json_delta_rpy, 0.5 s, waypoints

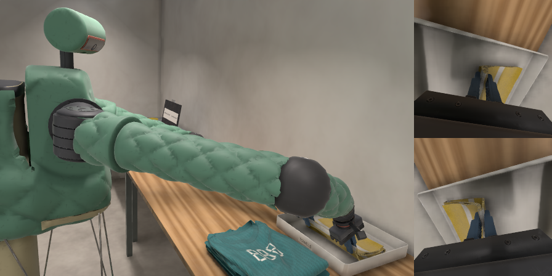R 938 -430 39, 45 -1 -89, -89 1 -45, 8. L 939 -223 38, 46 0 -89, 89 0 46, 13. Base. Camera 29 -1081 644, 43 87 -23, 90 -43 5

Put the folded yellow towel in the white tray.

{"right": {"position": {"x": -0.4, "y": 0.1, "z": 0.9}, "grip": 0.18}, "left": {"position": {"x": 0.1, "y": 1.0, "z": 0.0}, "rotation": {"roll": 0.0, "pitch": 0.1, "yaw": 0.1}, "grip": 0.26}}
